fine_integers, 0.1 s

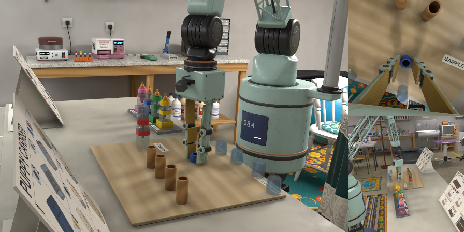R 587 133 37, 0 0 -100, -8 -100 0, 36. Base. Camera 1316 834 418, -65 -71 -26, -75 67 3
58722,13268,3669,-31382,1181,45,3583,0,0,0

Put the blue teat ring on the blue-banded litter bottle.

58357,12488,6140,-31403,204,34,3355,3,-8,-2
